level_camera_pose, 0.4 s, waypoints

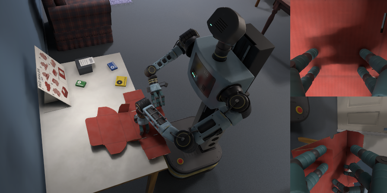R 150 1143 838, 28 50 -82, 16 -87 -47, 40, tips 19 -28 131, 19 28 131, -19 28 131, -19 -28 131. L 40 1185 700, 0 100 0, 33 0 -94, 70, tips 19 43 131, 19 -43 131, -19 -44 131, -19 44 131. Base. Camera 1839, 4 79 62, 100 -5 0
R537786459528550418516413453040t500500500i500500500m500500500r500500500 L510796425500600500533500406070t500500500i500500500m500500500r500500500 B500500500

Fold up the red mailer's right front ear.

R531785476528550418517413453040t500500501 L510798425500600500533500406075t500500501i500495500r500501501
